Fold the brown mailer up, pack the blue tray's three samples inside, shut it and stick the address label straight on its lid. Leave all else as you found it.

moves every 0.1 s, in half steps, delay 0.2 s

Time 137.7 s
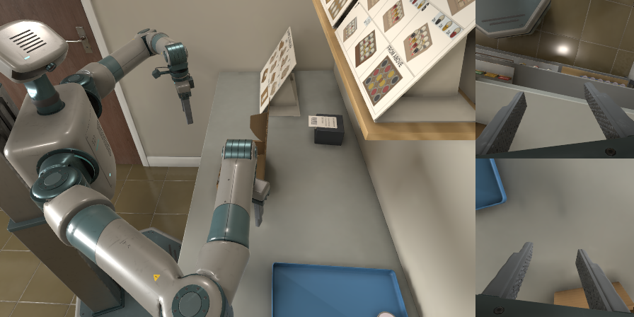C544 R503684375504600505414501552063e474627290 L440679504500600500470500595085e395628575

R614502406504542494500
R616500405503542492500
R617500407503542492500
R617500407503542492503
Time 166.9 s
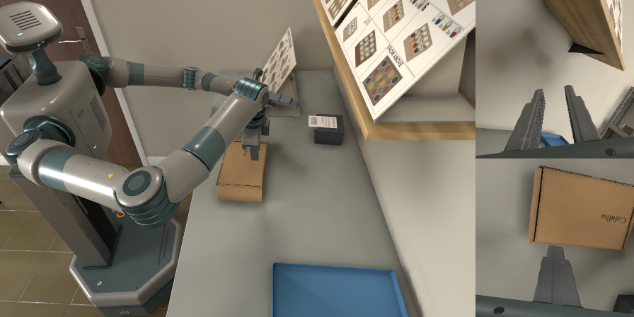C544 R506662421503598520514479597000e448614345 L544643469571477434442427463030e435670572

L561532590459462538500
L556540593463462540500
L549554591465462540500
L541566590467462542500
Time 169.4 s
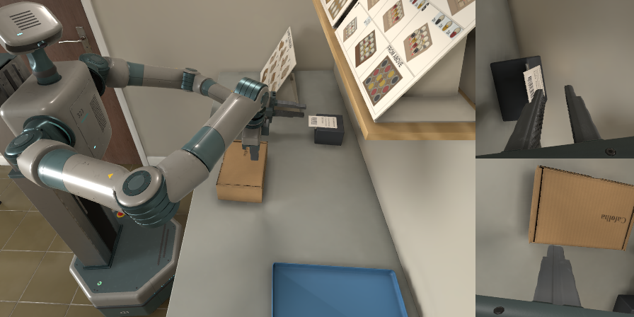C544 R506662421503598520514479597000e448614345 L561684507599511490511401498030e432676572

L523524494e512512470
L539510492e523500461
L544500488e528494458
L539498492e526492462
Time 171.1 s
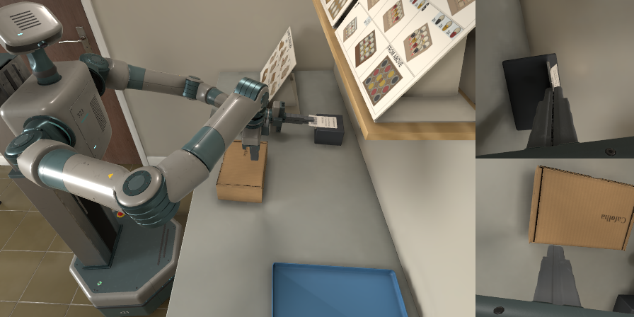C544 R506663421503598520514479597000e448614345 L571691505599511491510401498000e436679563

L464408490
L442402472e507456528
L423420454e505470519
L407446434e502492503
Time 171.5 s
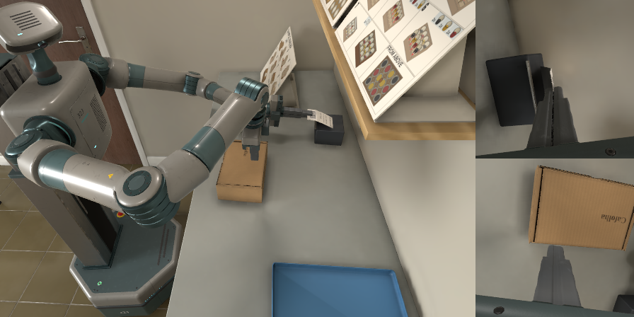C544 R506662421503598520514479597000e448614345 L566678503599510491510401498000e437673568

L396468424e500514487
L389484417500498500500e500526474
L386494414e501534466
L385500413499498498500e504538456
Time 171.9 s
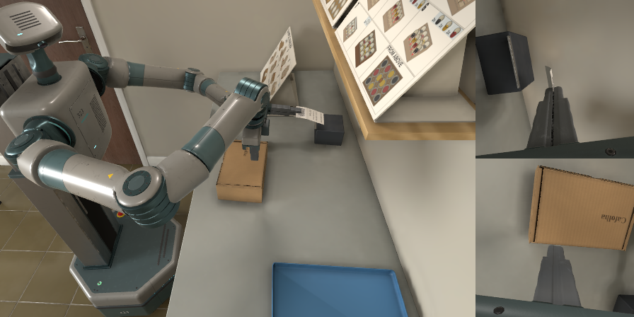C544 R506662421503598520514479597000e448614345 L549671491599511491511401498000e436673568

L385502413e505540448
L385504413499498498500e506542439
L385502413
L384502411500498500500
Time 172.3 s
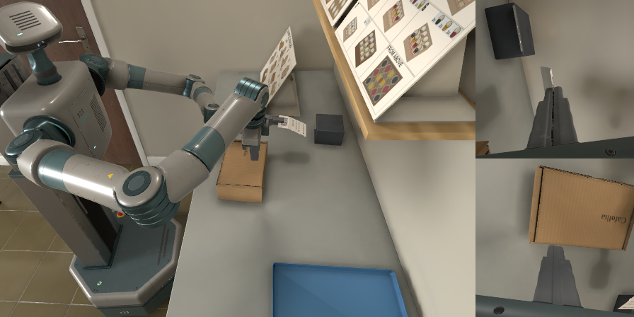C544 R506662421503598520514479597000e448614345 L531672476599510492510401498000e437679560

L385502413
L385502413500498500500e504542405
L385504413e502540399
L384510415e496542396
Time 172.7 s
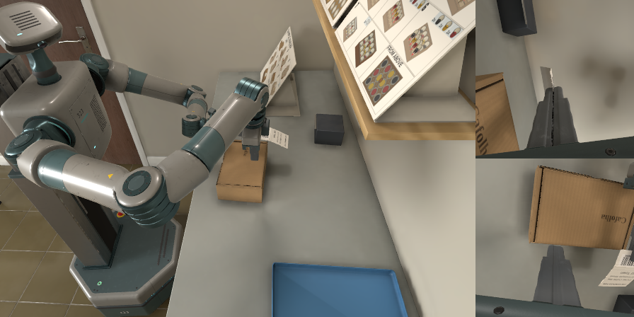C544 R506662421503598520514479597000e448614345 L512672460599511493511401498000e438687547

L390518419499496498500e489544396
R497498502 L407522434e483542411
L430520451e475542430
L458514472e479532461
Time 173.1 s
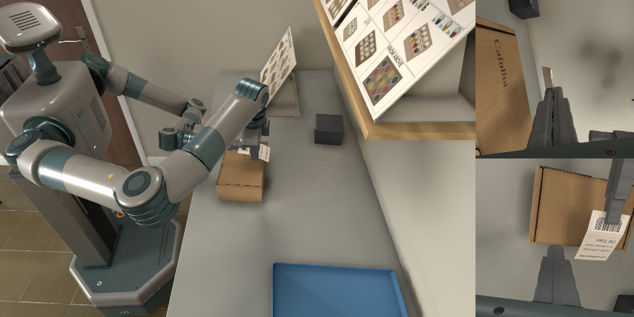C544 R506662421503598520514479597000e449614345 L494675446599510494510401499000e438694530

Le486520483
hold
hold
hold
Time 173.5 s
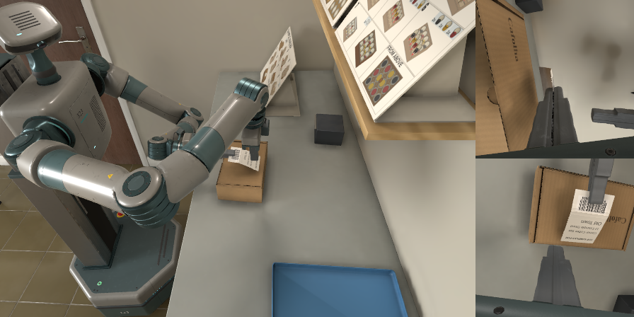C544 R506663421503598520514479597000e449614345 L489677442599510494510401499000e435698524

hold
hold
L498498504
hold
hold
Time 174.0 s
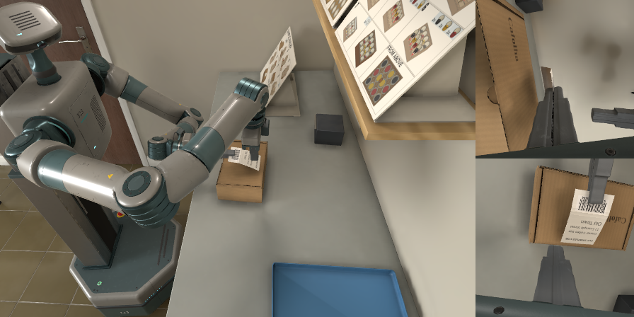C544 R505663421503598520514479597000e449614345 L489677442599510494510401499000e435698524

hold
R500532538 L497516502500502500500
R502566573 L495532504
R502596603 L495542507
R504600604 L495538507
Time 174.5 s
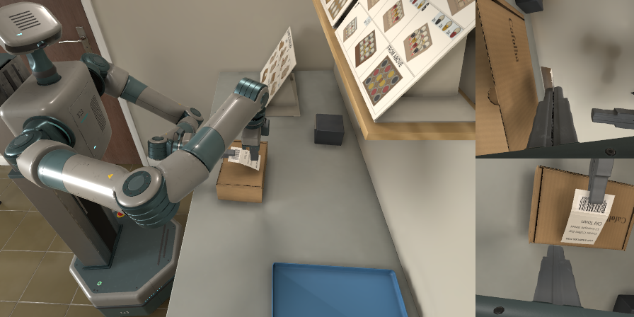C544 R506667426503598521514479597000e450616348 L489679442599510494510401499000e434699526

R500590574 L492530503
R498576540502502499500 L490520500
R499558511 L490516500
R498548501 L491514502
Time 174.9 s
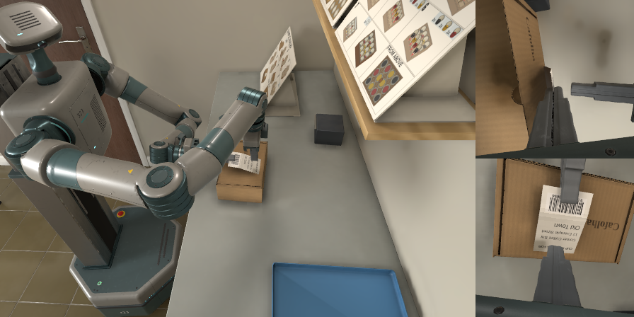C544 R506683440503598520515480597000e455624357 L488685443599510494510401499000e431702527

R498536501 L494510502
R498528501
R498514501 L497498502
L497494502500500500512
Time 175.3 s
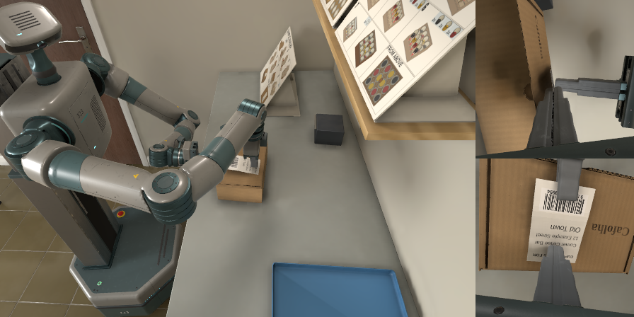C544 R506690440503598521515479597000e455628356 L487687443599510494510401499000e430703528

L494490502
L490492503
L475492504
R496504501 L458490508e482518496
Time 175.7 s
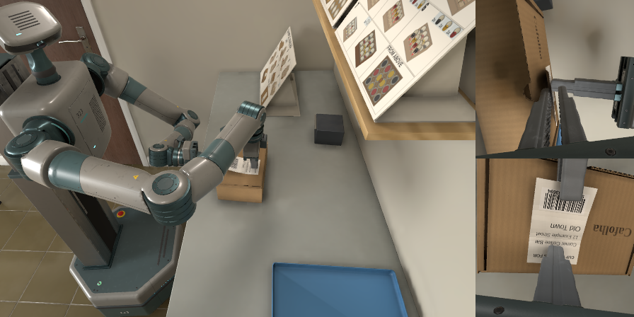C544 R506690440504598521515479597000e455628356 L487687443599510494510401499012e430703528

R490490503 L445486511e465536492
R478476505 L442482518500502500500e452546497
R455476510 L465468546500512500500e460532552
R439484513 L494456576498524501510
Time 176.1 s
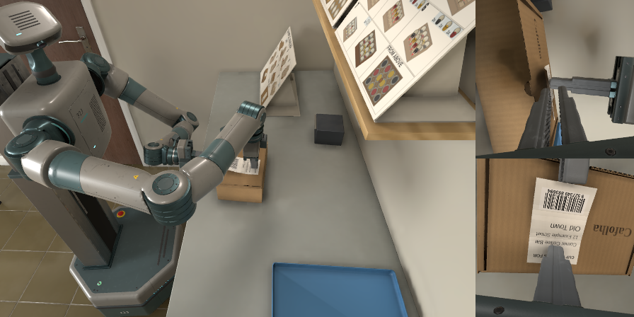C544 R505690440503598521515479597000e455628356 L480685444599511493510401498012e426708527

R445508511 L523452599497530500500
R466526509 L542456607496530501521
R485526504 L553464606497528502500
R494512502 L559466604498526504514e484394692
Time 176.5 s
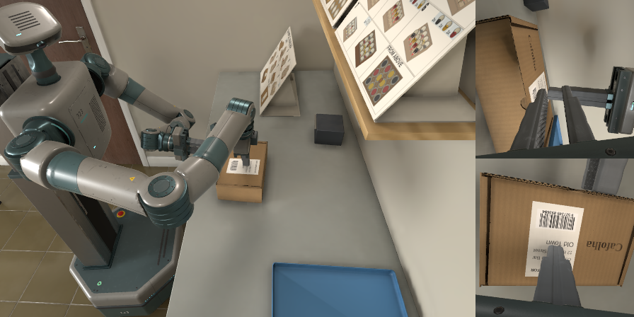C544 R497689441504598521515479597000e454628353 L479679456597511480511401498035e423704550

R488488502 L561466602500524503500e470384684
R477474503 L558468599500522503514e459382668
R455474508 L550472585498520501500
R437486511 L535478564498514501507
